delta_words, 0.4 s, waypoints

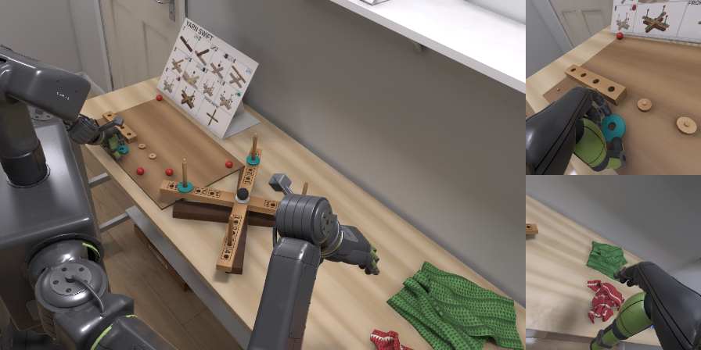R 187 657 481, 0 100 0, 89 0 45, 96, tips 15 -12 123, 21 106 124, 4 106 125, -13 107 122, -28 104 102. L -379 1016 1179, 39 92 7, 17 1 -99, 23, tips 17 -21 106, 17 -72 107, 6 -45 64, -10 -41 57, -22 -41 51. Base. Camera 1023, 6 67 74, 100 -9 0

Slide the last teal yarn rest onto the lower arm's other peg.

R away 1 tipaway 0 L right 3 up 26 near 1 tipaway 0 close 15t500496499i500504499m500500499r499499499l500500500 B500500500
